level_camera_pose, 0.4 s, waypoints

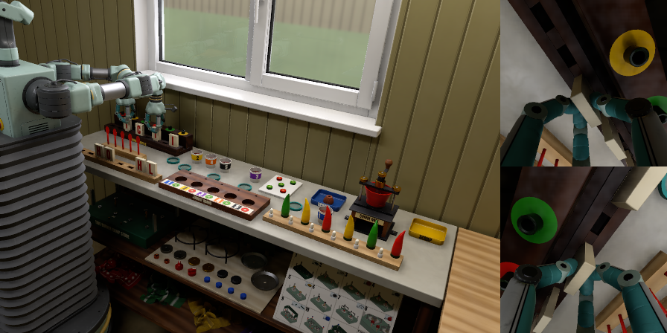R -406 716 1892, -2 100 1, -51 0 -86, 7, tips 0 -16 145, 4 8 143, -6 7 142. L -576 715 1999, 0 100 1, 53 -1 85, 7, tips 0 16 145, 5 -8 142, -5 -8 143. Base. Camera 809, 3 42 91, 100 -7 0
R398679723498600501449500414007t500500500i500500500m500500500 L356679750500600501553499585007t500500500i500500500m500500500 B500500500

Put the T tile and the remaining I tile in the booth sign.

R399681723499600502449501414034t500533477i469477466m530479469 L356681750501600501553499585033t500467477i472521470m530522468
